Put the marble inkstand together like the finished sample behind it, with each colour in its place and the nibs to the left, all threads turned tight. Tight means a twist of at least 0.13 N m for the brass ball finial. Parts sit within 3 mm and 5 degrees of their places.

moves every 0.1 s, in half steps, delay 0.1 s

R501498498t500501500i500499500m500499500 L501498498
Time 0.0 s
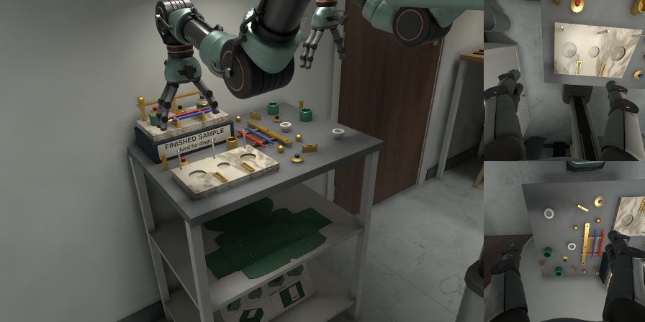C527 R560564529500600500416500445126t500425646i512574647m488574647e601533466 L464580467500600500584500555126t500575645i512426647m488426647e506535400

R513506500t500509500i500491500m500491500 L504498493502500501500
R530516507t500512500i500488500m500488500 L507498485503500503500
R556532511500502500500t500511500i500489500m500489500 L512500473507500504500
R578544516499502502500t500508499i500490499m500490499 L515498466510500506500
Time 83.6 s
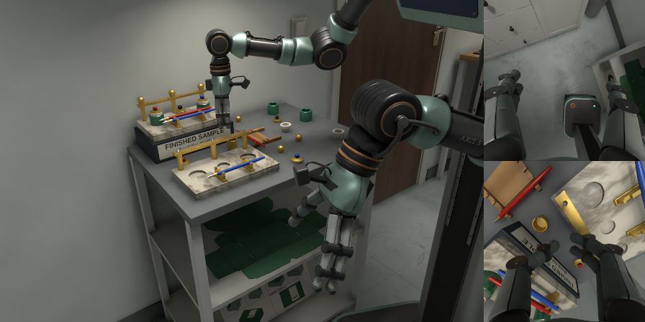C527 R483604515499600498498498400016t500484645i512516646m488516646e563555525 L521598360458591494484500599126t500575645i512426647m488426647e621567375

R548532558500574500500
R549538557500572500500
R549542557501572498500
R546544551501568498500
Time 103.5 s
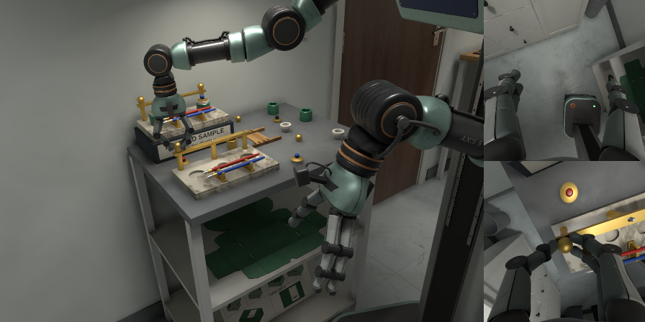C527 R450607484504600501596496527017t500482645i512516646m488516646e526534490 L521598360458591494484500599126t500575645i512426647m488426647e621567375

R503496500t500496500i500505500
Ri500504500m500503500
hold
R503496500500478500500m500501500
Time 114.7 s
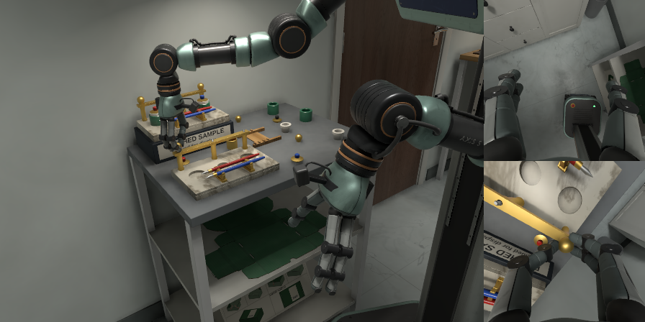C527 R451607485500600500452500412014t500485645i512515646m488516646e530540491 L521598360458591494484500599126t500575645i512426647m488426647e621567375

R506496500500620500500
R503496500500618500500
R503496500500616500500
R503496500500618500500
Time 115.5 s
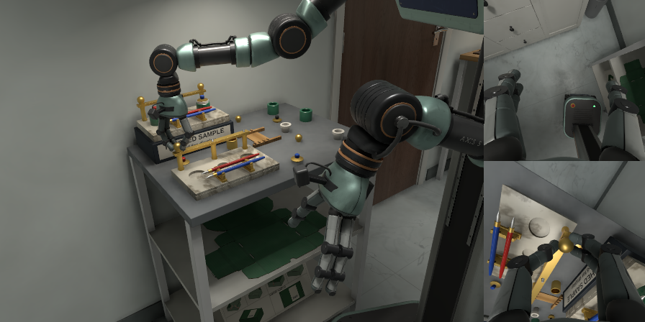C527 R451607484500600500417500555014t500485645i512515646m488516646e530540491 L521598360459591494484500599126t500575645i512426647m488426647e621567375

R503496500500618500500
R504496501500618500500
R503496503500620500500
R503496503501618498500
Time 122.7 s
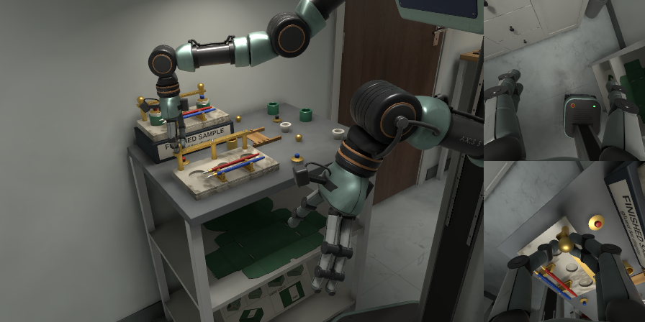C527 R450607484501600500513500599013t500484645i512515646m488514646e529539490 L521598360459591494484500599126t500575645i512426647m488426647e621567375

R503496503502618501500
R503496503500620500500
R503496503500606500500t500511495i500492497m500493497
R503496503500568500500t500503499i500498499m500498499
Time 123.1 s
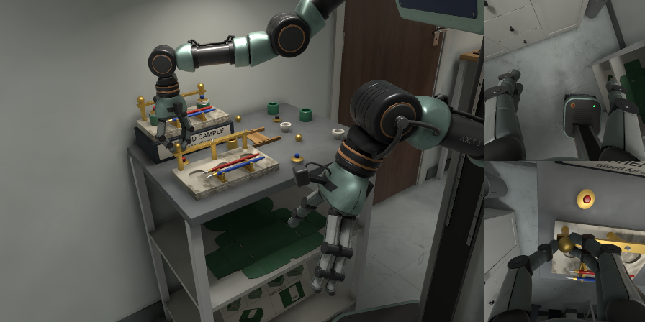C527 R450607484500600500581500559013t500484646i512515646m488514646e529539490 L521598360459591494484500599126t500575645i512426647m488426647e621567375

R504496501500530500500t500499500i500501500m500501500
Rt500498500i500503500m500502500
Rt500497500i500504500m500504500
Rt500495500i500505500m500506500
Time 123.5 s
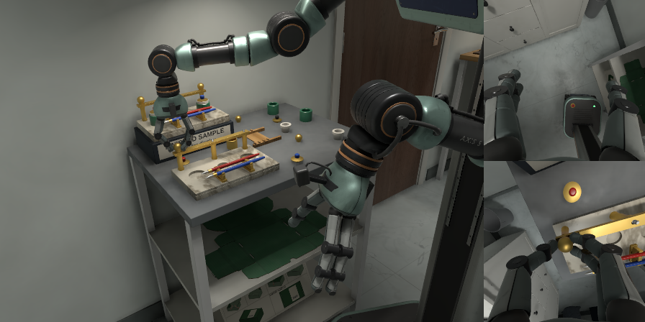C527 R450607484500600500595500531018t500482646i512517646m488516646e529538490 L521598360458591494484500599126t500575645i512426647m488426647e621567375

Rt500494499i500505500m500506500
Rt500496499
R503498500500498500500t500499500
R503498500500470500500
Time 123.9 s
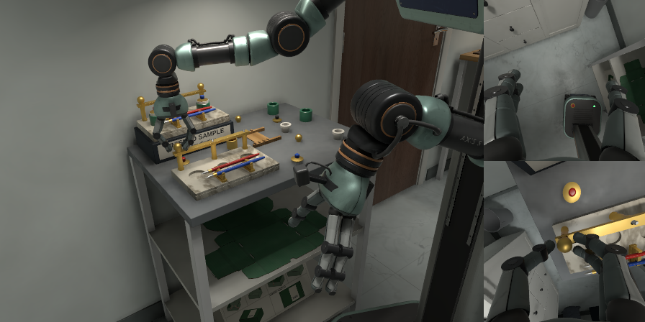C527 R450607484500600500595500531029t500476645i512522646m488522646e529538491 L521598360458591494484500599126t500575645i512426647m488426647e621567375

R503496500500428500500
R504496498500400500500
R504496498500390500500
R506498500500390500500
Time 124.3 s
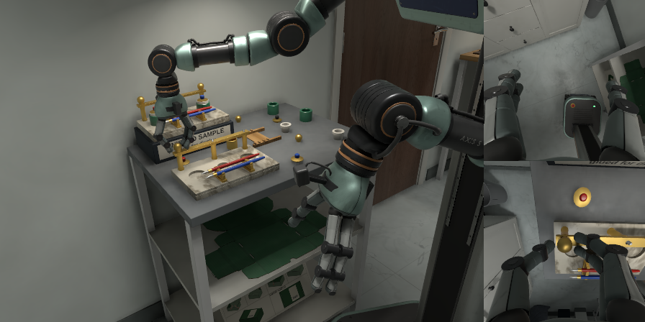C527 R450607484500600500574500567029t500477646i512522646m488522646e529538490 L521598360458591494484500599126t500575645i512426647m488426647e621567375

R506498500499388502500
R506498500500388500500
R504498501500388500500
R503496500500388500500
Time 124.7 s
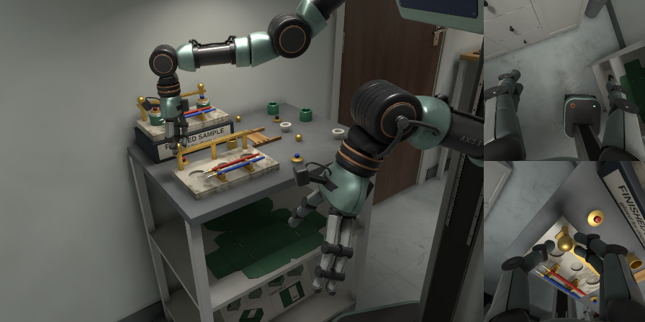C527 R451607484500600500516500599029t500477646i512522646m488522646e530539490 L521598360458591494484500599126t500575645i512426647m488426647e621567375

R504498501498388499500
R504498501500388500500
R504498501500390500500
R504498501500390500500
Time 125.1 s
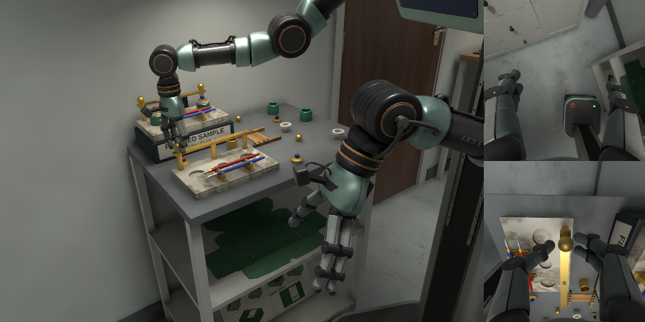C527 R451607484501600500441500581029t500477646i512522646m488522646e530539490 L521598360458591494484500599126t500575645i512426647m488426647e621567375

R503496503500390500500
R503496503500390500500
R503498503500388500500
R502498501498388499500
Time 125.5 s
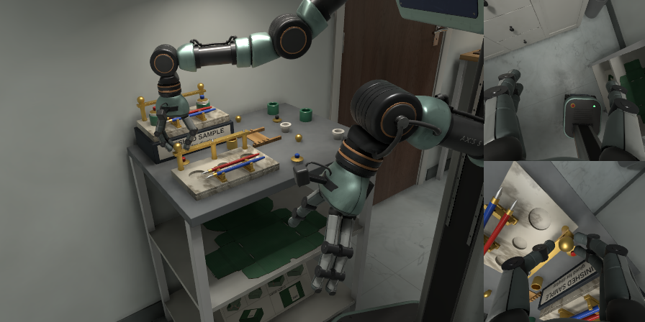C527 R451607484500600501402500518029t500477646i512522646m488522646e530540491 L521598360458591494484500599126t500575645i512426647m488426647e621567375

R502498501498388499500
R500496503500388500500
R500498503500390500500
R502498501500390500500
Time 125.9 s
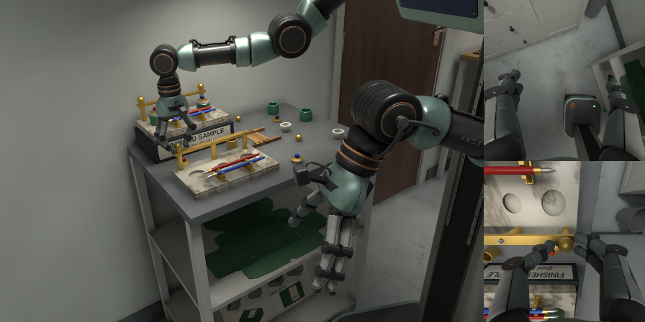C527 R451607485500600500424500435029t500477646i512522646m488522646e530539491 L521598360458591494484500599126t500575645i512426647m488426647e621567375

R502496501500390500500
R502496501500388500500
R500496500500390500500t500502500i500499500m500499500
R501498498499390502500t500506500i500495500m500495500
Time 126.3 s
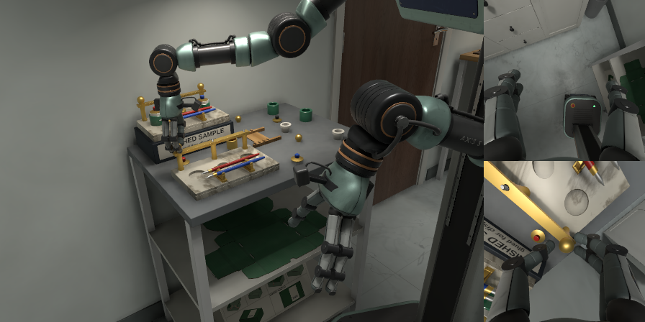C527 R451607485500600500491500400029t500477646i512522646m488522646e530539491 L521598360458591494484500599126t500575645i512426647m488426647e621567375

R501498498499390502500
R501498498500390500500t500506500i500495500
R501498498500392500500t500506500i500495500m500495500
R501498498500420500500t500501500i500495500m500495500
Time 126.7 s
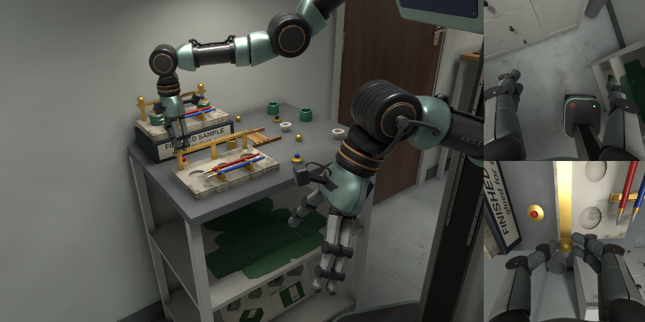C527 R450607485500600500563500422019t500482646i512518646m488518646e529539491 L521598360458591494484500599126t500575645i512426647m488426647e621567375

R503498500500466500500i500495500m500501500
R504498501500526500500t500510496i500495498m500495498
R504498501500574500500t500521490i500487494m500487494
R504498501500600500500t500527486i500483492m500481492
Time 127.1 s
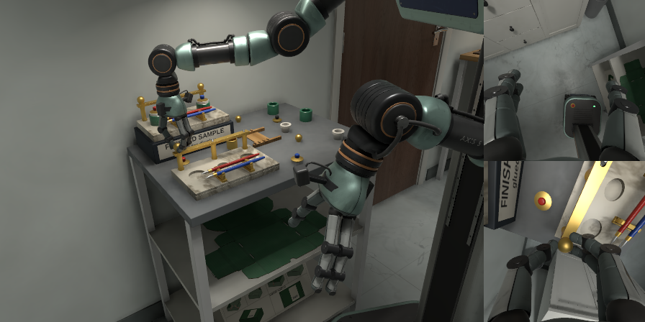C527 R450607485500600500582500442017t500483646i512515647m488517647e529538491 L521598360458591494484500599126t500575645i512426647m488426647e621567375

R504496501500608500500t500522489i500486494m500485494
R506496500502608501500t500521490i500486494
R506496500502610501500t500521490i500485494m500484494
R506494500500612500500t500522490
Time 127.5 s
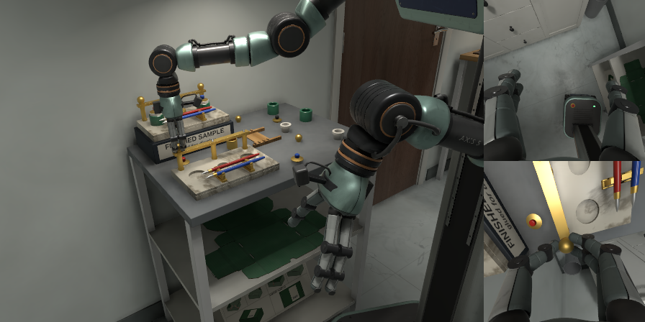C527 R450608485500600500523500403013t500485645i512515646m488516646e530539491 L521598360459591494484500599126t500575645i512426647m488426647e621567375

R504496501500612500500t500523488i500484493m500483493
R504496501500612500500t500526487i500482492m500481492
R506494500500612500500t500526486i500480491m500480492
R504494498500610500500t500528485i500479491m500479491
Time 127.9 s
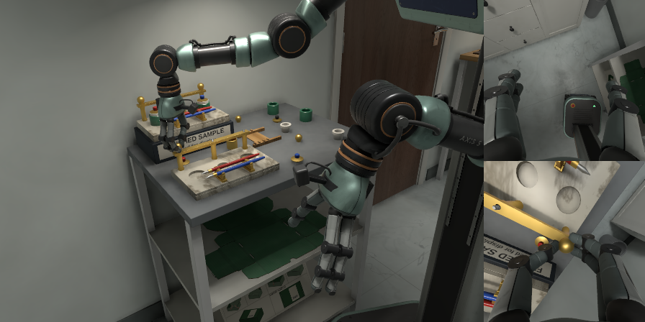C527 R451608485500600500447500415013t500485645i512515646m488516646e530539491 L521598360458591494484500599126t500575645i512426647m488426647e621567375

R503494500500610500500m500478491
R503494500502612501500
R503494500502610501500
R503494500500608500500
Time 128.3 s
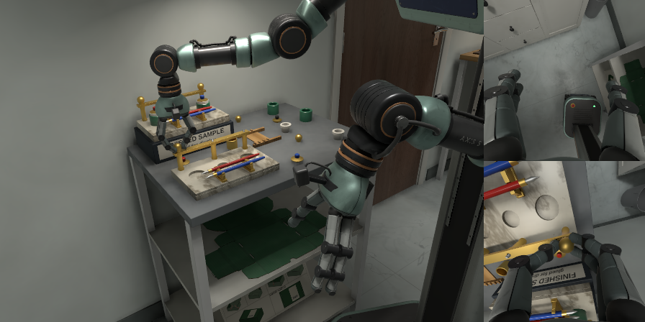C527 R451608484500600500403500476013t500486645i512515646m488516646e530540491 L521598360459591494484500599126t500575645i512426647m488426647e621567375

R503496500500610500500
R503494500500610500500
R503494500500610500500
R502494501500610500500
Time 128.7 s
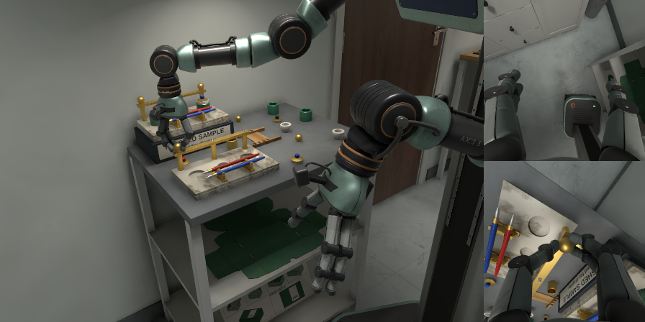C527 R451608484500600500413500550013t500486645i512515646m488516646e530540490 L521598360459591494484500599126t500575645i512426647m488426647e621567375

R503494503500612500500
R503494503500610500500
R503494503500610500500
R503494503500610500500
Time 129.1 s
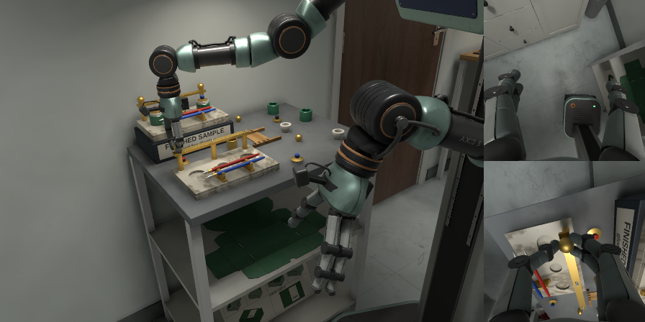C527 R450608483500600500473500596012t500486645i512515646m488515646e530539490 L521598360459591494484500599126t500575645i512426647m488426647e621567375

R503494503500610500500
R503494503500582500500
R506494502500542500500
hold
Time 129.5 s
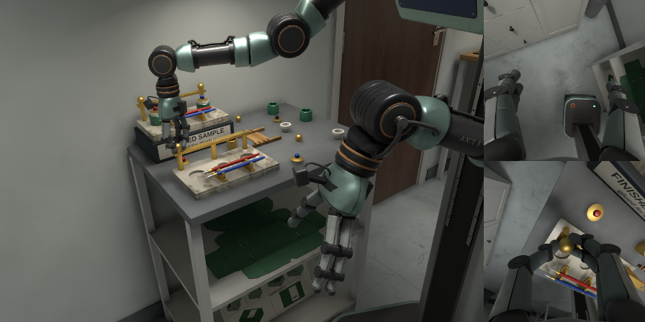C527 R450608484500600500541500591012t500485645i512513646m488516646e529539490 L521598360459591494484500599126t500575645i512426647m488426647e621567375

hold
Rt500525486i500484492m500480491
Rt500512495i500492497m500491497
Rt500499500i500501500m500501500
Rt500498500i500502500m500502500
Rt500498500i500503500m500503500
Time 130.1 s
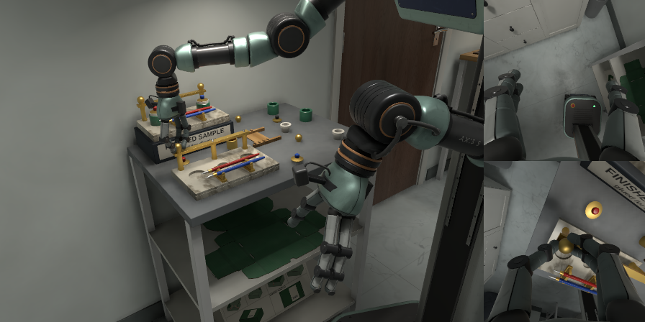C527 R450608484500600500546500589014t500484645i512513646m488516646e529539491 L521598360459591494484500599126t500575645i512426647m488426647e621567375

Rt500498500i500503500m500504500
Rt500494499i500508500m500507500
R503500500t500493499i500510500m500505500
Ri500507500
